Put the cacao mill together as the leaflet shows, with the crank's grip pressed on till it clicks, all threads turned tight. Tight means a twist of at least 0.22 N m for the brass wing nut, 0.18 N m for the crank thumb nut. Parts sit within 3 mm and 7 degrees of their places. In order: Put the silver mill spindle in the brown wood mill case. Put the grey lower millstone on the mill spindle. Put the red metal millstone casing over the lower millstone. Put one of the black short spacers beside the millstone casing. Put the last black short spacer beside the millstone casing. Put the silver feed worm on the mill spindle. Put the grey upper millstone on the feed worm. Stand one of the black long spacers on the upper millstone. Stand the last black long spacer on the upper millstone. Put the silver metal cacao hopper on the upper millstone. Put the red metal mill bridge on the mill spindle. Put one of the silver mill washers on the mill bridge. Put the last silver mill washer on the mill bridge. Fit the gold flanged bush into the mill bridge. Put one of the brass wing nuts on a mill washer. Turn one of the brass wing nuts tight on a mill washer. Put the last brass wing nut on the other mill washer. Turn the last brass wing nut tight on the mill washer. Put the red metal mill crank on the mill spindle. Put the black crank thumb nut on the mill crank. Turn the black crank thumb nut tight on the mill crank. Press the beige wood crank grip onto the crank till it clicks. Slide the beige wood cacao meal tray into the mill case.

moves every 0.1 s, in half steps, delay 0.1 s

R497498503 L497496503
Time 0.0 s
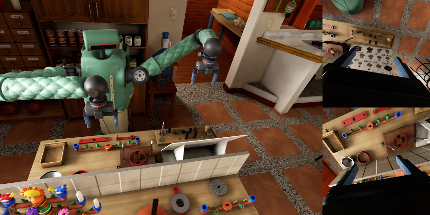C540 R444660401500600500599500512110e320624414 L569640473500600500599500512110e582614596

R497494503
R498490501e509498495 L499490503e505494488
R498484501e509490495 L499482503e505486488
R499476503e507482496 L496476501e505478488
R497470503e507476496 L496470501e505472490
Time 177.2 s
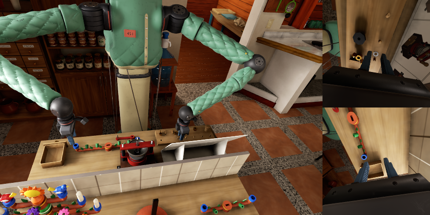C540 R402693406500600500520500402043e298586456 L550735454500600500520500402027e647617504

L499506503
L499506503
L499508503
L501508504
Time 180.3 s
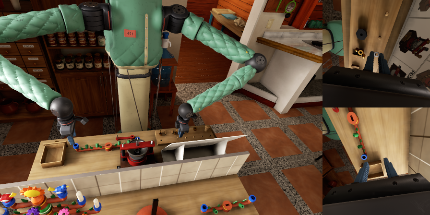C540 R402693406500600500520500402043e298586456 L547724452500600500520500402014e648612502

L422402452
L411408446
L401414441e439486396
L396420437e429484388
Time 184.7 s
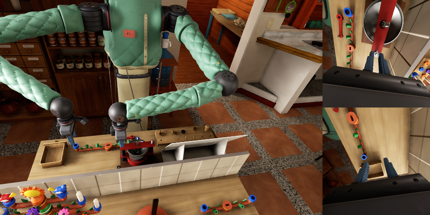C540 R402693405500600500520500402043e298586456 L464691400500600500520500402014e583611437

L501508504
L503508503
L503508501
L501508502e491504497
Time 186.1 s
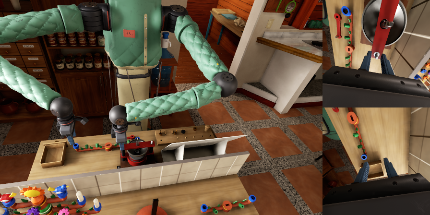C540 R402693406500600500520500402043e298586456 L464695400500600500520500402027e582612437

hold
L503486501
L503462501
L511438509
L530426522
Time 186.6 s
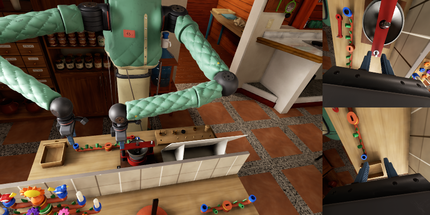C540 R402693405500600500520500402043e298586456 L465688400500600500520500402027e584609437

L551428534500500500515e549460514
L564438543
L577456551
L588474560
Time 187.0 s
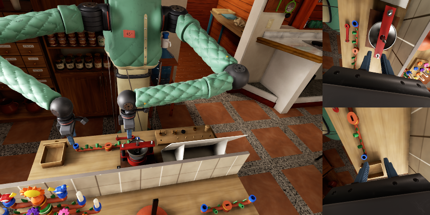C540 R402693406500600500520500402043e298586456 L477676408500600500519500402043e597602442

L601496566
L604518568e588502566
L607536571e589506574
L607544571e584512580
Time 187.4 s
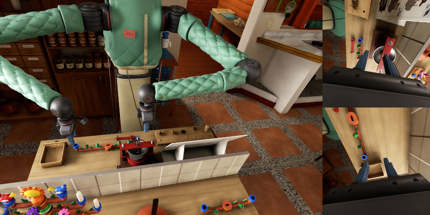C540 R402693406500600500520500402043e298586456 L498679422500600500520500402042e617601457

L607552573e585516588
L607554573
L607554571
L604554570
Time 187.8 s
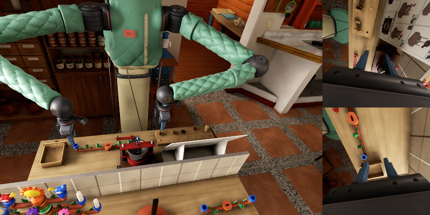C540 R402693406500600500520500402043e298586456 L520690436500600500520500402042e635604477

L604554570e566504603
L607554571e563496606
L606552569
L607554571
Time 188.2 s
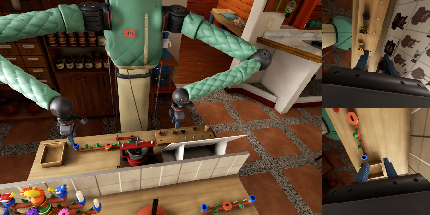C540 R402693406500600500520500402043e298586456 L541702450500600500520500402042e649604501

L607556571
L607558571
L601560566e530490600
L599566565e524486587
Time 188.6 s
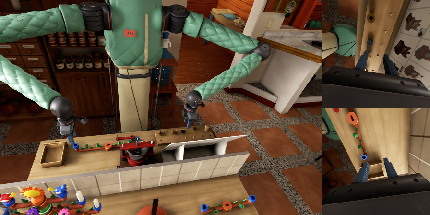C540 R402693406500600500520500402043e298586456 L563714464500600500519500402042e658603526

L582560554
L560546542
L540530527
L528524521
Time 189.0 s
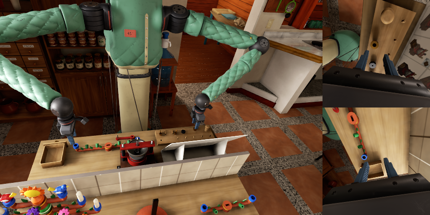C540 R402693406500600500520500402043e298586456 L577724473500600500519500402042e660601538

L519518513
L507508508
hold
hold
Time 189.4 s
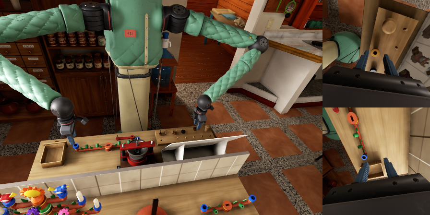C540 R402693406500600500520500402043e298586456 L579727475500600500520500402042e661601540

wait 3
L497498499
hold
L498498501
L499498503
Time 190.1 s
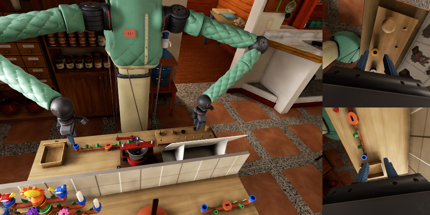C540 R402693406500600500520500402043e298586456 L579727475500600500520500402042e661601539

hold
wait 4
L497516503
L494534506
L494536506
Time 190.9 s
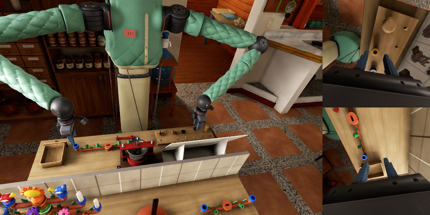C540 R402693406500600500520500402043e298586456 L578729475500600500520500402042e660603538

L499524503
L501512502
hold
hold
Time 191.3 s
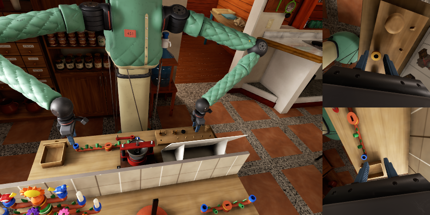C540 R402693405500600500520500402043e298586456 L578734475500600500520500402042e660605536

L499496503500500500475
hold
L500498500
hold
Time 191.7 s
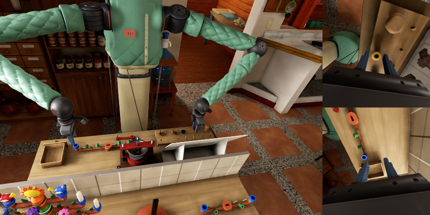C540 R402693406500600500520500402043e298586456 L578734475500600500520500402025e660605536

hold
hold
L499480503
L498462501
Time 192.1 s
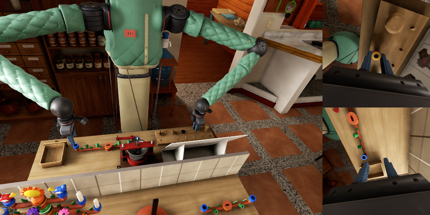C540 R402693406500600500520500402043e298586456 L578734475500600501520501402025e660605536

L492448496
L482442489e501484489
L460432475e497486465
L440424456
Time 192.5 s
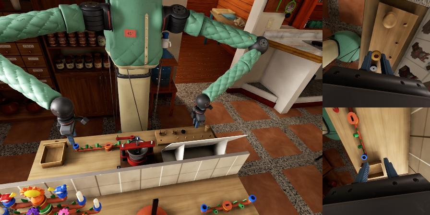C540 R402692406500600500520500402043e298586456 L574721472500600500520500402025e660601537

L423424443
L412430436
L402436429e465512379
L396442424e455512367
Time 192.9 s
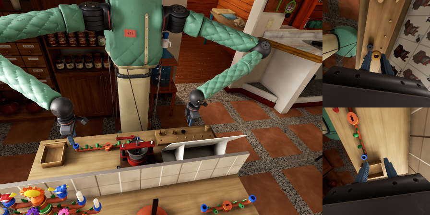C540 R402693405500600500520500402043e298586456 L557707459500600501520501402025e656602518

L393446423e446512364
L393448423e438508365
L393448421498500501500e433504368
L393448423e426504374
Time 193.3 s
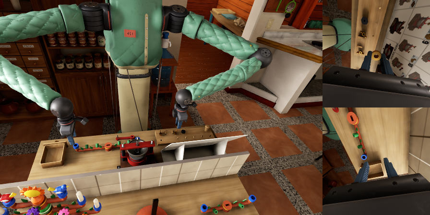C540 R402693405500600500520500402043e298586456 L535697442500600501520500402025e644604491

L396450424e422502382
L393450423e417496384
L398450423e413494393
L395448422e408492397
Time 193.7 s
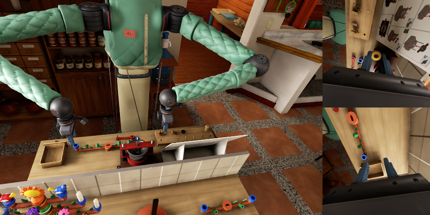C540 R402693405500600500520500402043e298586456 L513687426500600500520500402025e628603468

L396446424e404490403
L398442425e404486411
L413444438e418482428
L434454452
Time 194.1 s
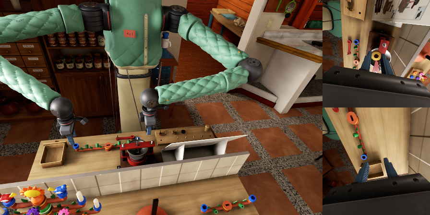C540 R402693405500600500520500402043e298586456 L492676410500600501520500402025e610599450

L453470465
L465488476
L479498486
L492502494
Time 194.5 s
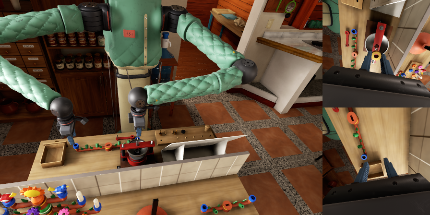C540 R402693406500600500520500402043e298586456 L484673404500600500520500402025e602598445

L498504501
L501508504
hold
hold
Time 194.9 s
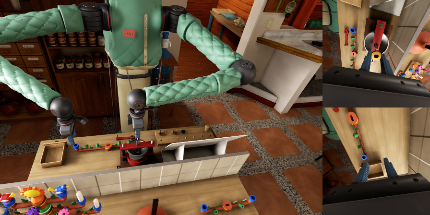C540 R402693406500600500520500402043e298586456 L483674404500600500520500402025e601599444

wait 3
L503498503
L506498504
hold
hold
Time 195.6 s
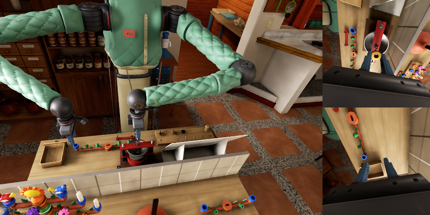C540 R402693405500600500520500402043e298586456 L484674404500600500520500402025e602599445

L501496502
hold
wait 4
L501500504
L499504504
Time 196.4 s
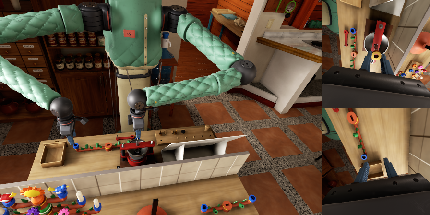C540 R402693406500600500520500402043e298586456 L484674404500600500520500402025e602599445

L499508504
L501508502
L503508501
L503508501
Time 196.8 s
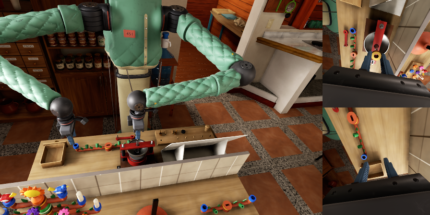C540 R402693405500600500520500402043e298586456 L483677404500600500520500402025e601601445

L501508504
L501508504
L501510502
L503510501
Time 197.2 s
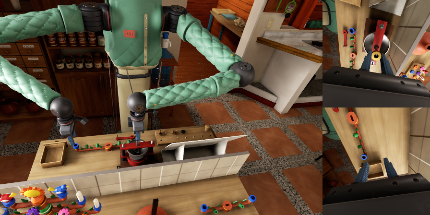C540 R402693406500600500520500402043e298586456 L483679404500600500520500402025e601602445

L501510504
L501508504
L501508504
L503508501
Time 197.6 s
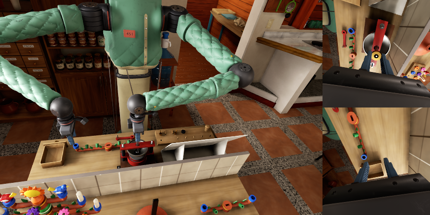C540 R402693405500600500520500402043e298586456 L483682404500600500520500402025e601603445

L503510503
L501510504
L501506504
hold
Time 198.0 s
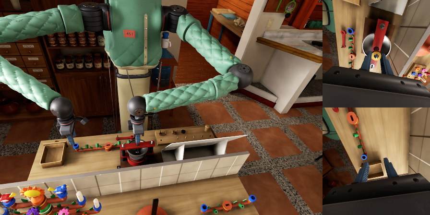C540 R402693406500600500520500402043e298586456 L483684404500600500520500402025e601605445

hold
hold
L503520503
L503542503e487524498
L503542503e487524498
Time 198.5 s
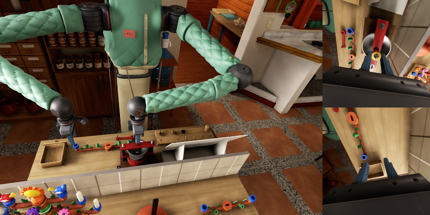C540 R402693406500600500520500402043e298586456 L483687404500600500520500402025e600607445

L501524502e491512497
L501516504
L503514503
L503510503
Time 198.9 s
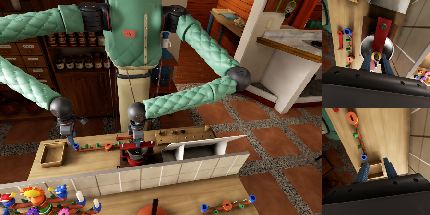C540 R402693405500600500520500402043e298586456 L483693404500600500520500402025e599609445

hold
hold
L501498504500500500514
hold
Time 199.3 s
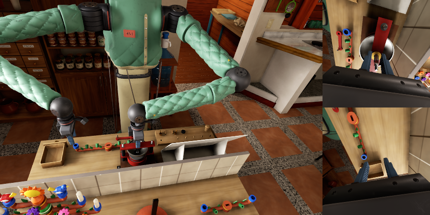C540 R402693406500600500520500402043e298586456 L484694404500600500520500402028e599609446

hold
hold
L501492502
L501476502
L503454503
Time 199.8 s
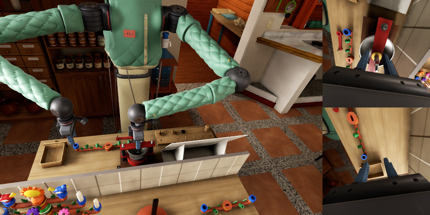C540 R402693406500600500520500402043e298586456 L483694404500600500520500402039e600609445

L503434503
L504424505
L514436517500504500500
L529460531500510500515
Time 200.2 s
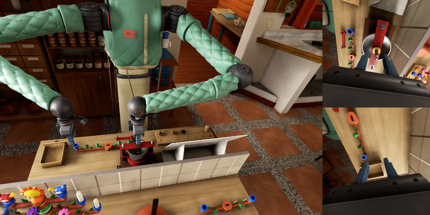C540 R402693406500600500520500402043e298586456 L484681405500600500519500402039e602602446

L547488548500514500500e540488525
L561510558500518500500e550498537
L574534573500522500500e563510551
L584554585500524500500e571516563
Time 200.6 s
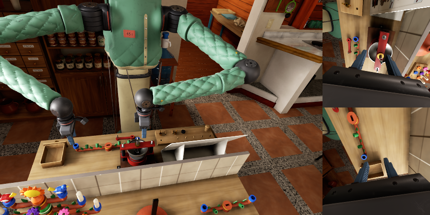C540 R402693406500600500520500402043e298586456 L494680415500600500508500400054e614601454

L591566593502526499500
L594570596502530499500
L594570598500530500500
L595570600500530500500
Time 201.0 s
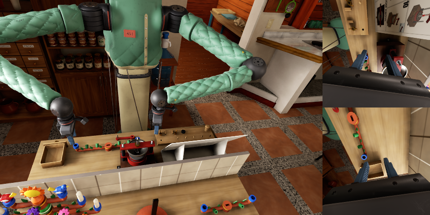C540 R402693406500600500520500402043e298586456 L512693433500600500488500401054e631605472

L594572596500528500500e567510592
L592576592500528500500e558506589
L584582585500526500500
L572584576502522499500
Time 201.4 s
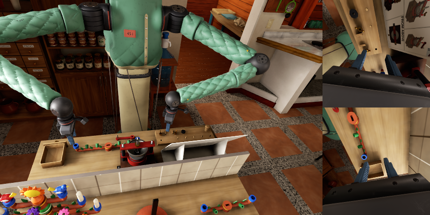C540 R402693406500600500520500402043e298586456 L532709453500600500468499405054e644607492

L557570560502516499500
L541550542500512500500
L525536526500508500500
L516528516
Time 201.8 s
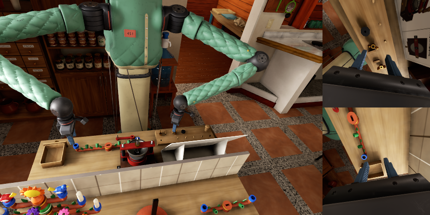C540 R402693406500600500520500402043e298586456 L542723463500600500458500409054e648610501

L509516508500502500500
hold
hold
hold
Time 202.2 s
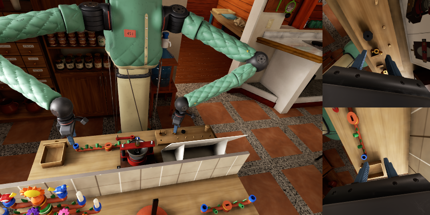C540 R402693406500600500520500402043e298586456 L544726465500600500456500410054e648611502

hold
hold
L499498503
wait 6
L499524503
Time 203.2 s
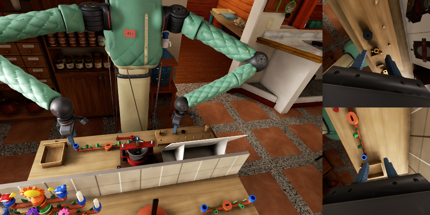C540 R402693406500600500520500402043e298586456 L543726465500600500456500410054e648611502

L497548503
L499550503e484526482
L501534502e486516483
L501516502
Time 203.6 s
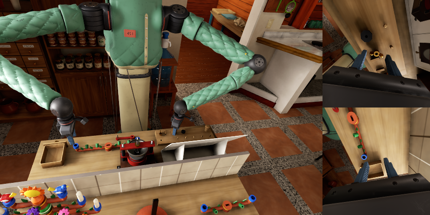C540 R402693405500600500520500402043e298586456 L543734465500600501456500410054e645616500

hold
hold
L501498502500498500475
L501498502
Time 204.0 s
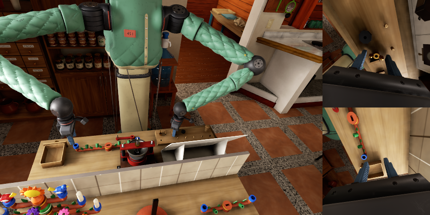C540 R402693406500600500520500402043e298586456 L543736465500600500457500410054e645616500

hold
hold
hold
hold
L501478502
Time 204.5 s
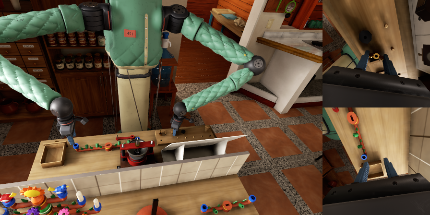C540 R402693405500600500520500402043e298586456 L543736465500600501457500410039e645616500

L500456500
L493438490498494501500
L483430478500486500500
L470422459500476500500e488476464
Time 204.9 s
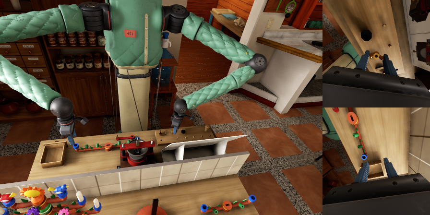C540 R402693406500600500520500402043e298586456 L542727463500600500460500408039e647612500

L460414441500468500500e482476451
L450414428500458500500e472482438
L442420418500452500500
L436426411500448500500
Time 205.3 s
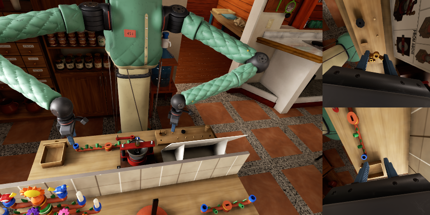C540 R402693405500600500520500402043e298587456 L533710450500600500485500401039e642608488

L434428404500446500500
L431434402500444500500
L431436402498442501500e433498416
L430434400498442501500e431492417
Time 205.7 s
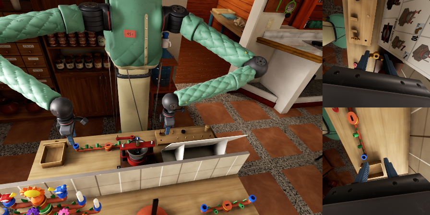C540 R402693405500600500520500402043e298586456 L518696430500600501524501403039e630608472

L434434406498446501500e431492423
L447452425500456500500e441500439
L459472444498466501500e452504454
L473486460498476501500
